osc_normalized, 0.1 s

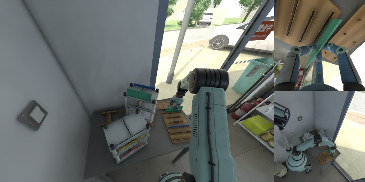R 462 -322 79, 0 0 -100, 99 -16 0, 19, tips 0 -17 147, 15 9 147, -15 9 147. Base. Camera 52 183 747, 72 -24 -65, -31 -95 0

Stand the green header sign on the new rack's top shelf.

[0.000, 0.000, 0.000, 0.000, 0.000, 0.000, 0.88, 0.000, 0.000, 0.000, 0.000, 0.000, 0.000, 0.000, 0.000, 0.000, 0.000, 0.000, 0.000]
